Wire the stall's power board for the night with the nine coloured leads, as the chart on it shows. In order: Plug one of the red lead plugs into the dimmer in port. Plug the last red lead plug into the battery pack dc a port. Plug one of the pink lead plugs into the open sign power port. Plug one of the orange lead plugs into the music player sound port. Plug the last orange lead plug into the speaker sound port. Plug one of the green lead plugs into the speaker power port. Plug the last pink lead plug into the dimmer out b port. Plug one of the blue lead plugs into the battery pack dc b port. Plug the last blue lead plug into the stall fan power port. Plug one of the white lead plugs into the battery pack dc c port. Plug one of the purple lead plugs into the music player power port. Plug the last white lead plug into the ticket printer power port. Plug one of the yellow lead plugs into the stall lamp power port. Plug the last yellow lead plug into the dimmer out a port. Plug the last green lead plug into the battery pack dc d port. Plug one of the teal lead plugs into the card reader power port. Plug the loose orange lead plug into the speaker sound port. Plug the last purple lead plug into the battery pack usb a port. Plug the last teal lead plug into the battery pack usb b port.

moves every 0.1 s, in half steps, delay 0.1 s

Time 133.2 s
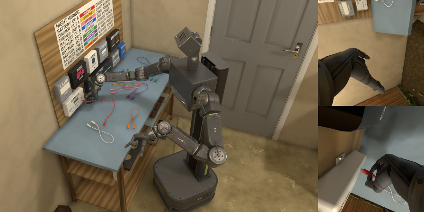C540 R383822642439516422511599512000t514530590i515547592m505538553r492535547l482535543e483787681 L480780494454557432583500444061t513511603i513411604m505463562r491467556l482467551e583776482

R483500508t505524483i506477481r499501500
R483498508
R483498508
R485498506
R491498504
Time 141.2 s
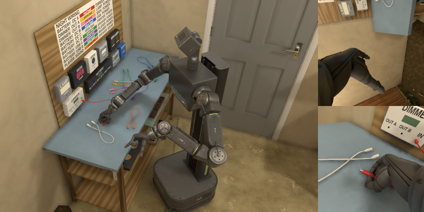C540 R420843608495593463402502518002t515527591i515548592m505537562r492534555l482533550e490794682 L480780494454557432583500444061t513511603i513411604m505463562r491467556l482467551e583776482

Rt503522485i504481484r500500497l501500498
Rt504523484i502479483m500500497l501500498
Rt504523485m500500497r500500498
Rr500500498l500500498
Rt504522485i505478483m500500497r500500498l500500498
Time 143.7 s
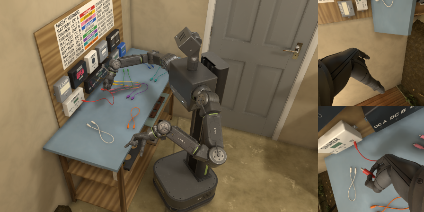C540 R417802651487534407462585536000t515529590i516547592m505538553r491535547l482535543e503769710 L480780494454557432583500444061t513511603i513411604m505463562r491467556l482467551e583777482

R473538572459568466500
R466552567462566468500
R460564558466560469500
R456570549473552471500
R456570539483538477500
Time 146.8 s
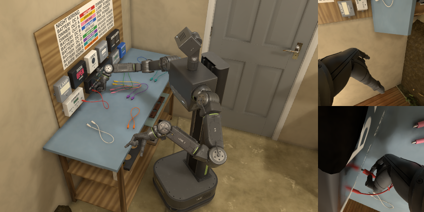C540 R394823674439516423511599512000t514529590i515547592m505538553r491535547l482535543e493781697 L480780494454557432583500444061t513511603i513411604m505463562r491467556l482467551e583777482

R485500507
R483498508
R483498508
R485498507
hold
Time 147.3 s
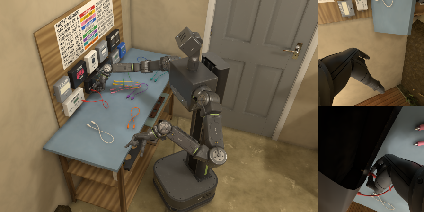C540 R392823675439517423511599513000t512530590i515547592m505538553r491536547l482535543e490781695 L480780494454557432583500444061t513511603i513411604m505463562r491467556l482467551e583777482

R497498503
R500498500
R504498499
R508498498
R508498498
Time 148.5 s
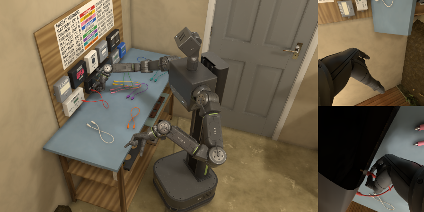C540 R392823675439517423511599513001t513529590i515547592m505538553r491536547l482535543e491781696 L480780494454557432583500444061t513511603i513411604m505463562r491467556l482467551e583777482

Rt500498500i500502500
Ri500502499
Rt500495500i499506499m500500501r500499501l500500501
Rt499489500i498513499m500499504r500500503
Rt500490501m500498506r500500504l501498504
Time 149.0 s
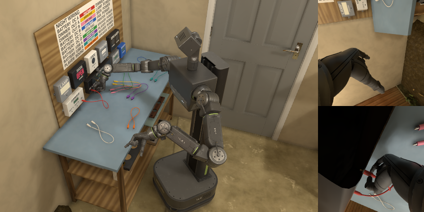C540 R392823675439517423511599513008t513524590i515552592m505538554r491536548l481535543e491781697 L480780494454557432583500444061t513511603i513411604m505463562r491467556l482467551e583777482

Rt500495500i499507500m500499506r500497504l501497504
Rm500500505r500498504l501498505
R502498500r500499503
Rm500500502r500501503
Rr500500502l500500501
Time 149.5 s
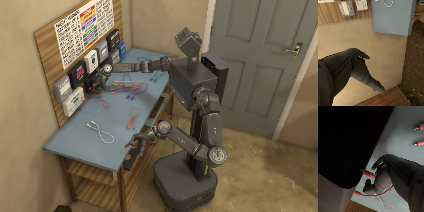C540 R392823675439517423511599513019t513517590i514562591m505537561r491534554l482533549e491781697 L480780494454557432583500444061t513511603i513411604m505463562r491467556l482467551e583777482

Rl500500501
R506498499
R510498500
R519498502
R526498504
R537496508e531490528
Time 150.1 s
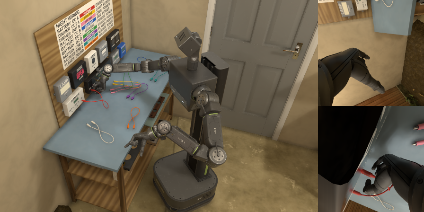C540 R393823675439517423511599513019t513517590i514562591m505536562r491534555l482533550e493781697 L480780494454557432583500444061t513511603i513411604m505463562r491467556l482467551e583777482

R546496514t501503500i500497500
R556494522502498500500t501505500i501495500
R566490528506496501500
R567484526515488501500i500496500
R564476520525480501500i500498500
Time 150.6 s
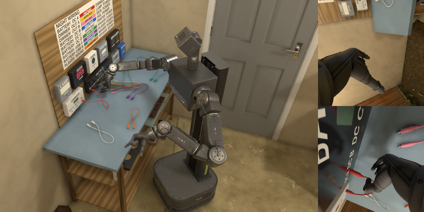C540 R403822678439518423511598514013t514521590i514557591m505536562r491534555l482533550e502778705 L480780494454557432583500444061t513511603i513411604m505463562r491467556l482467551e583776482

R550468511539470501500t500501500
R533460509552462503500t500503499i501494498
R514454515563456506500t500501500i500499500
R499452525568454511500i500501500
R496452538568456519500
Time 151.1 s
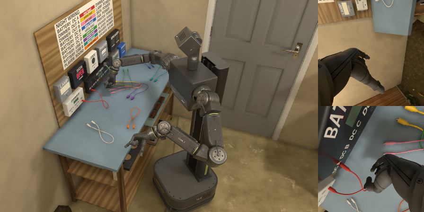C540 R413817682455541420504590544008t514524590i515553591m505536562r491534555l482533550e507768712 L480780494454557432583500444061t513511603i513411604m505463562r491467556l482467551e583776482

R500456545565456526500
R516462552563458533500
R530472553564462537500
R548488549566468536500
R558504540567472532500
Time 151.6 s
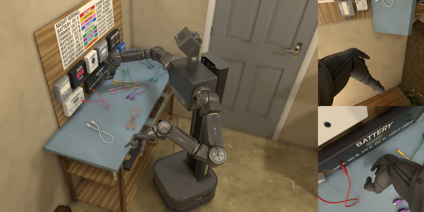C540 R415810691468570436471557577010t514524590i515556591m505536562r491534555l482533550e511764715 L480780494454557432583500444061t513511603i513411604m505463562r491467556l482467551e583776482

R564528528567480524500e580542498
R560550519563486514500e562538494
R549570509552494504500e535530492
R538580504541500499500e511520493
R527578500528504496500
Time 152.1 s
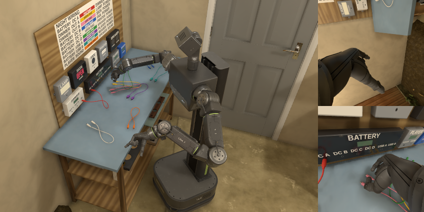C540 R426817699464588468453512587010t514524590i515556591m505536562r491534555l482533550e526771715 L480780494454557432583500444061t513511603i513411604m505463562r491467556l482467551e583776482

R518568498517506494500
R512550499509504494500
R508534500505504495500
hold
hold
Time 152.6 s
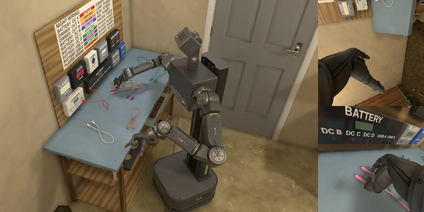C540 R430831699467593482455502589010t514524590i515556591m505536562r491534555l482533550e525774713 L480780494454557432583500444061t513511603i513411604m505463562r491467556l482467551e583777482

R502502500
hold
hold
hold
R498502498500502500500
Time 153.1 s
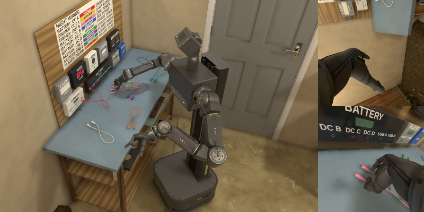C540 R430832699467593482456502590010t514524590i515556591m505536562r491534555l482533550e524775713 L480780494454557432583500444061t513511603i513411604m505463562r491467556l482467551e583777482

R495510497500504500500
R488520494500508500500
R486530491500512500500e473514488
R484536491500514500500
R486540491500512500500
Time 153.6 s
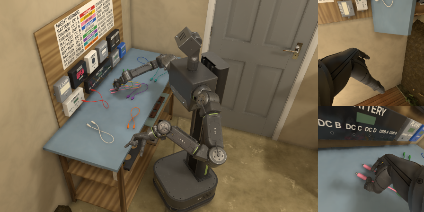C540 R428836698466593484461502592010t514524590i515556591m505536562r491534555l482533550e521777712 L480780494454557432583500444061t513511603i513411604m505463562r491467556l482467551e583777482

R490536492500508500500
R496528493
R501518496
R502510498500502502500
R502506500
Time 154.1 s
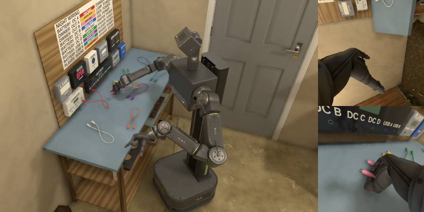C540 R426842697466593486465502594010t514524590i515556591m505536562r491534555l482533550e517781708 L480780494454557432583500444061t513511603i513411604m505463562r491467556l482467551e583777482

R502502500t500503500i500498500
R500500502t500505500i500495500
R501498504
R501498504i500495500
Ri500495500
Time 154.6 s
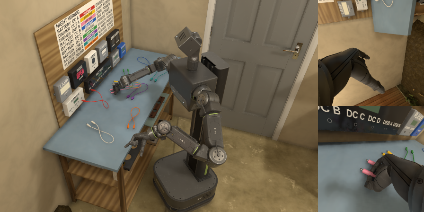C540 R426843697465593486466501594003t514528590i515552591m505536562r491534555l482533550e517782708 L480780494454557432583500444061t513511603i513411604m505463562r491467556l482467551e583777482

hold
Rt501502498i501495498
Rt502513493i503487492m500500498r500500498l500501498
Rt504521486i505480485m500500497l501500498
Rt503523484i505479483r500500497
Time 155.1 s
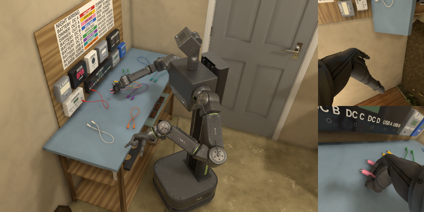C540 R426843697465593486466501594001t515529590i515547591m506536561r491534554l482533549e517782708 L480780494454557432583500444061t513511603i513411604m505463562r491467556l482467551e583777482

Rm500500497l501500498
R500496500t503523485r500500498
R500490500m500500497r500500498l500500498
R502476498498500500500i505478482r500500498l500500498
R505458495495498503500e507478515
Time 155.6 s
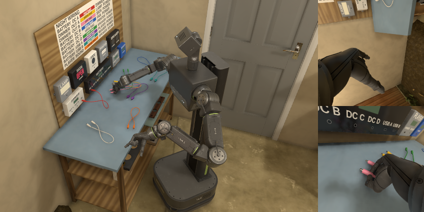C540 R426842697465593486466501594000t515530590i515548592m506536557r492534551l482533546e517782708 L480780494454557432583500444061t513511603i513411604m505463562r491467556l482467551e583777482

R508432488490498510500t503522484m500500498r500500498l500501498e521474520
R510406479484496518500e538476522
R510384471477494524500e551484517
R510366465474492529500m500501498r500501498l500501499e556490512
R510356461473492533500e553496506
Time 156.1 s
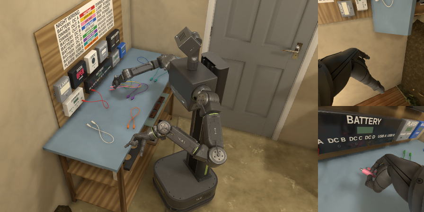C540 R427825693456587475463507592000t515530590i516548592m506536554r492534549l482534544e523777712 L480780494454557432583500444061t513511603i513411604m505463562r491467556l482467551e583777482

R507352459473490533500e544500504
R505350460475490532500e531502501
R504348462477490532500e518502500
R502346465478490532500r500501500e506500499
R503346467478492532500e494500499
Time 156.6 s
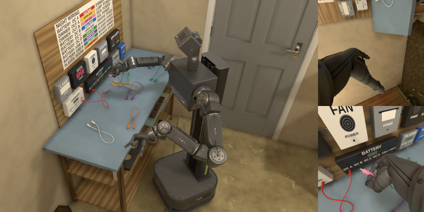C540 R427793684440568458454514588000t515530590i516548592m506537553r492534547l482535543e531777713 L480780494454557432583500444061t513511603i513411604m505463562r491467556l482467551e583777482

R502346471478492530500e482498500
R502346473480492531500e474496502
R501344479482492531500e466492502
R502344483485492532500e462484505
R504344491485492534500e468466511
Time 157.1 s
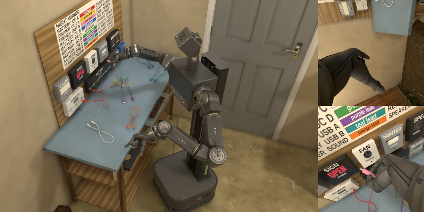C540 R426760678430548446446515583000t515530590i516548592m506537553r492535548l482535543e527776713 L480780494454557432583500444061t513511603i513411604m505463562r491467556l482467551e583777482

R505346497488492536500e468464511
R508346506490492535500e467468510
R510348516490494537500e464478504
R514360536492498535500e469486501
R521380557495502532500e484494500
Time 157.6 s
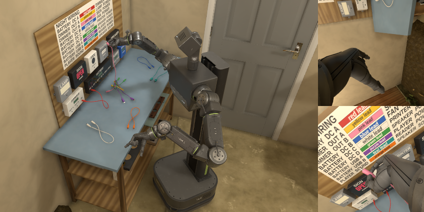C540 R427727679425525439439507579000t515530590i516548592m506537553r492535548l482535543e520769715 L480780494454557432583500444061t513511603i513411604m505463562r491467556l482467551e583777482

R527408584498508525500
R535440609498514517500
R536474615492518508500
R533502601485516499500e530524495
R521526563474508494500e539514499
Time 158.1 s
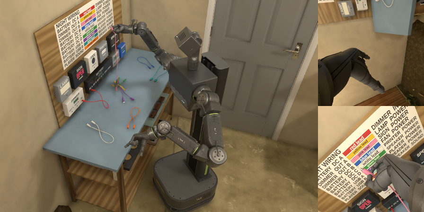C540 R433712698418512444444502583000t515530590i516548592m506537553r492535548l482535543e519771714 L480780494454557432583500444061t513511603i513411604m505463562r491467556l482467551e583777482

R503548514460494487500e537512500
R487562470448480481500
R476566440439468477500
R470564425438458471500
R470556421441450468500
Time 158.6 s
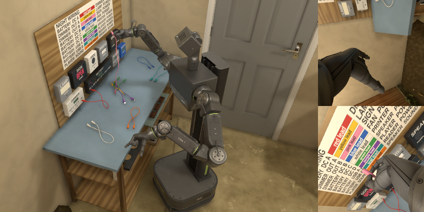C540 R431722697425501434439535571000t515530590i516548592m506537553r492535548l482535543e524774713 L480780494454557432583500444061t513511603i513411604m505463562r491467556l482467551e583777482

R469554419447448465500
R468560415456446459500
R465570410467450454500
R462586406479454452500e461462509
R462598404490464449500e461454511
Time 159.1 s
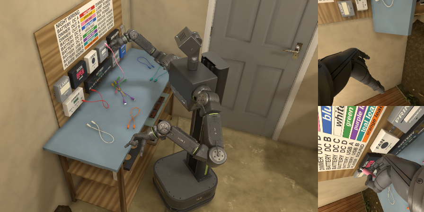C540 R424736678452491413436571528000t515530590i516548592m506537553r492535548l482535543e519774713 L480780494454557432583500444061t513511603i513411604m505463562r491467556l482467551e583777482

R462610404502476446500e458444512
R463614408510492444500e451434509
R459618411518506443500e439428504
R452616417522518442500
R444612425524530443500
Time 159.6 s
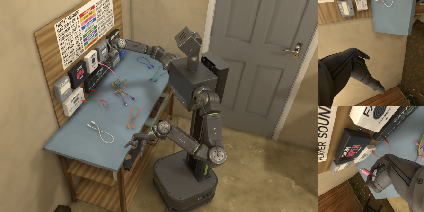C540 R415760658461509408466591524000t515530590i516548592m506537553r492535548l482535543e509762715 L480780494454557432583500444061t513511603i513411604m505463562r491467556l482467551e583777482

R435604439522540446500
R430592454522544452500
R430576471520542461500
R435560484518536469500
R445544494514528478500
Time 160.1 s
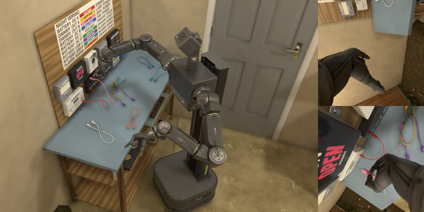C540 R400781648447537424508592539000t515530590i516548592m506537553r492535548l482535543e489738709 L480780494455557432583500444061t513511603i513411604m505463562r491467556l482467551e583777482

R461528499509520486500
R477516499
R490506500
R498500500502502500500
hold
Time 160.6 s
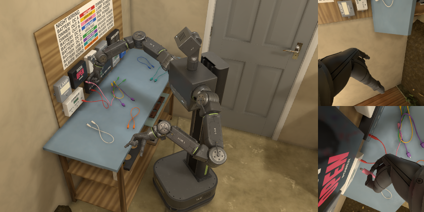C540 R393786648443545432521589542000t515530590i516548592m506537553r492535548l482535543e479729700 L480780494454557432583500444061t513511603i513411604m505463562r491467556l482467551e583776482

R502498500
hold
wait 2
R497498503
R491496504e491488488
R484496504e485482481
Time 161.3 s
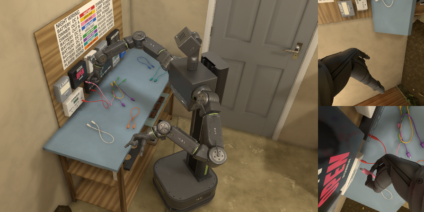C540 R392786648442546432521588542000t515530590i516548592m506537553r492535548l482535543e479729699 L480780494454557432583500444061t513511603i513411604m505463562r491467556l482467551e583776482

R484494504
R482494504
R483496506
R483498506
R489500505e488490484
